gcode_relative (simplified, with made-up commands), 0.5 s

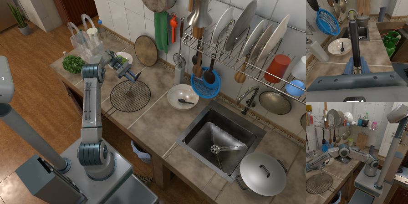R 571 251 977, 13 -87 -47, -99 -15 0, 20. Camera -30 -522 2038, 41 43 -81, 67 -74 -5

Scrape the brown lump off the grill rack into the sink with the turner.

G91 G1 X-0.6 Y0.1 Z-3.4 A0.0 B0.0 C0.0 S0.4
